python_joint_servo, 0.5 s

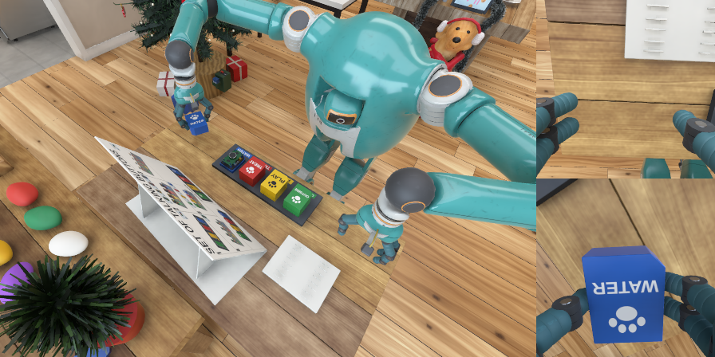R joints 77 90 -56 113 95 -85 62, 439 -344 94, 0 0 -100, 95 -32 0, 52, tips 0 -34 145, 12 35 146, -12 34 147. L joints 82 87 -53 118 -82 91 -30, 426 301 133, 0 0 -100, 13 -99 0, 80, tips 0 49 146, 12 -48 146, -12 -48 147. Torso joints 436. Base. Camera 757 289 711, -43 -39 -82, -70 71 4
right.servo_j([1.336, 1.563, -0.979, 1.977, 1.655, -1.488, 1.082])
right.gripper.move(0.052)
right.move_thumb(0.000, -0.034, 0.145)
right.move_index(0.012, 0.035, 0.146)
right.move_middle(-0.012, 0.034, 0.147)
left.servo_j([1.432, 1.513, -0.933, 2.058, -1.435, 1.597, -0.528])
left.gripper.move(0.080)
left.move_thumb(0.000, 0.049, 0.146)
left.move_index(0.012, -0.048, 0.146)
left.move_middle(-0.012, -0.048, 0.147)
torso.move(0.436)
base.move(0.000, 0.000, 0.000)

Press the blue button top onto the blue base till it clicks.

right.servo_j([1.386, 1.399, -0.960, 2.049, 1.606, -1.565, 0.476])
right.gripper.move(0.037)
right.move_thumb(0.000, -0.007, 0.136)
right.move_index(0.012, 0.012, 0.141)
right.move_middle(-0.012, 0.012, 0.141)
left.servo_j([1.432, 1.513, -0.933, 2.057, -1.434, 1.596, -0.529])
left.move_thumb(0.000, 0.049, 0.145)
